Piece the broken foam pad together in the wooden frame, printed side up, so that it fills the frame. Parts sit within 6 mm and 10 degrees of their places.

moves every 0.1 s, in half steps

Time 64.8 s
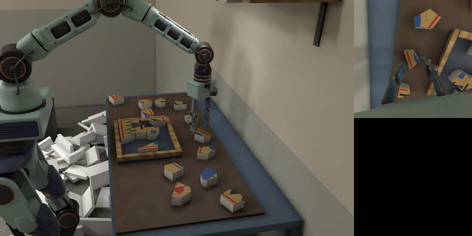C527 R525653546501600500423501436053e448543541

R500516500
R500530500
R500528500
R500516500
R500506500
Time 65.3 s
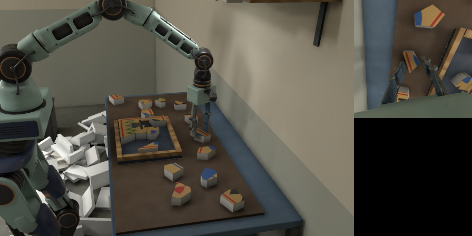C527 R525659546501600500423501436053e449545541

R500502500500502500472
hold
hold
hold
hold
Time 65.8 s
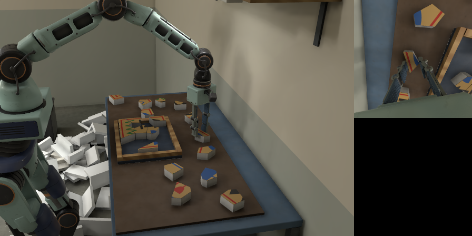C527 R525659546500600500423501436035e449545541

hold
R502496499
R502470499
R499440498
R481434494500506500497
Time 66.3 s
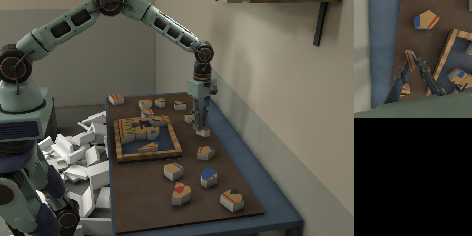C527 R525650546501600501422501437027e447542541

R462444487500516500500
R431462475500530500500
R406480463500542500500
R394498460500546500500
R396508460500544503500
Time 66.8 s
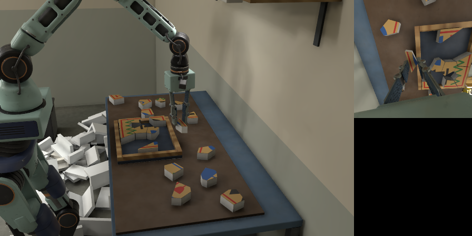C527 R502644537502600501406502466027e432523540

R421512470500534503500
R453510482500522503500
R479506490
hold
hold
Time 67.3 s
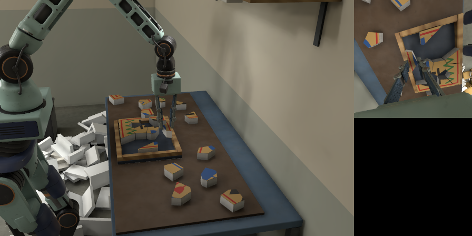C527 R493646534501600501402501480027e427518539

hold
R500508503497500500500
R501516504499498498500
R500526503499498498500
R500532500
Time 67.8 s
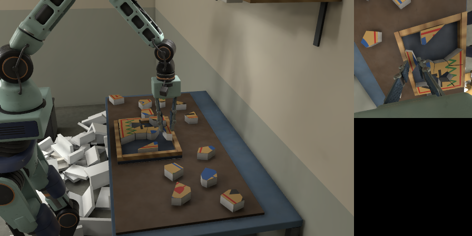C527 R493650534502600499402502479027e428519540

R498534501
R500528500
R500518500
R502510499500500500518
hold
